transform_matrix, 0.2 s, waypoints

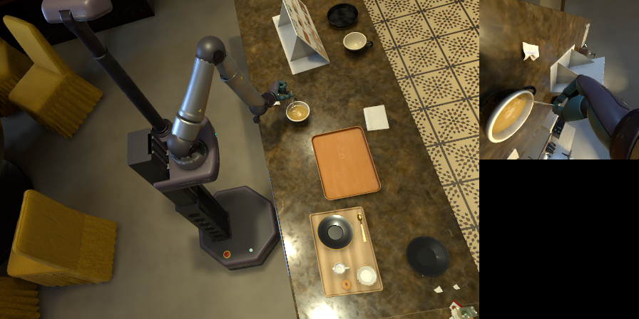R 496 278 136, 83 9 -55, -20 97 -14, 0, tips 15 38 124, 17 50 125, 6 45 65, -10 42 57, -22 41 52. Base. Camera 440 -691 1532, -14 44 -89, 97 -13 -21
matrix: -0.525 -0.199 0.827 0.496 -0.230 0.969 0.087 0.278 -0.819 -0.145 -0.555 0.136; gripper: 0.000; thumb: 0.015 0.038 0.124; index: 0.017 0.050 0.125; middle: 0.006 0.045 0.065; ring: -0.010 0.042 0.057; little: -0.022 0.041 0.052
base: 0.000 0.000 0.000

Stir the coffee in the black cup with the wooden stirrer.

matrix: -0.527 -0.198 0.827 0.541 -0.229 0.970 0.086 0.273 -0.819 -0.144 -0.556 0.135; thumb: 0.017 0.046 0.123; index: 0.018 0.043 0.123; ring: -0.010 0.042 0.058; little: -0.021 0.041 0.053
